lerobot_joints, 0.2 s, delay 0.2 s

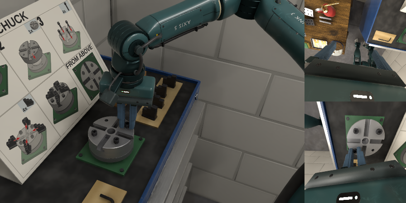R joints 110 40 -112 100 -77 79 130, 470 -184 78, 0 0 -100, 96 27 0, 12. L joints -32 138 50 92 130 -95 37, 435 259 285, 0 0 -100, 0 -100 0, 110. Torso joints 444. Base. Camera 245 275 552, 27 -73 -63, -92 -38 6
{"right_j1.pos": 110.0, "right_j2.pos": 40.3, "right_j3.pos": -111.8, "right_j4.pos": 100.0, "right_j5.pos": -76.6, "right_j6.pos": 79.3, "right_j7.pos": 129.7, "right_grip.pos": 11, "left_j1.pos": -31.7, "left_j2.pos": 137.9, "left_j3.pos": 50.4, "left_j4.pos": 92.2, "left_j5.pos": 129.6, "left_j6.pos": -94.6, "left_j7.pos": 36.8, "left_grip.pos": 100, "t1.pos": 443.6, "forward.pos": 0.0, "left.pos": 0.0, "turn_left.pos": 0.0}

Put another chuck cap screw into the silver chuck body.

{"right_j1.pos": 111.7, "right_j2.pos": 39.7, "right_j3.pos": -114.2, "right_j4.pos": 100.0, "right_j5.pos": -75.3, "right_j6.pos": 77.9, "right_j7.pos": 162.7, "right_grip.pos": 25, "left_j1.pos": -31.7, "left_j2.pos": 137.9, "left_j3.pos": 50.5, "left_j4.pos": 92.1, "left_j5.pos": 129.6, "left_j6.pos": -94.7, "left_j7.pos": 36.8, "left_grip.pos": 100, "t1.pos": 443.2, "forward.pos": 0.0, "left.pos": 0.0, "turn_left.pos": 0.0}
